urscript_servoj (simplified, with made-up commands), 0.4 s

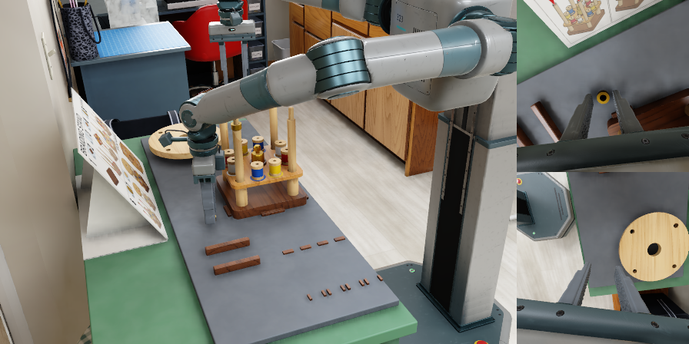R joints 99 58 -88 119 -81 96 -13, 517 -311 212, 0 0 -100, 96 -27 0, 45. L joints 98 16 -121 73 -73 65 36, 711 101 38, 0 0 -100, -28 -96 0, 39. Torso joints 735. Base. Camera 917 1204 749, -25 -84 -48, -95 31 -5
right: servoj([1.7309, 1.0168, -1.5362, 2.0714, -1.4215, 1.6765, -0.2324])
right: rq_move(165)
left: servoj([1.7070, 0.2713, -2.1072, 1.2750, -1.2804, 1.1341, 0.6242])
left: rq_move(178)
set_torso([0.735])
set_base([0.000, 0.000, 0.0000])

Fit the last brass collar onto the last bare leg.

left: servoj([1.6960, 0.2704, -2.1110, 1.2740, -1.2887, 1.1233, 0.6279])
set_base([0.000, 0.000, 0.0003])
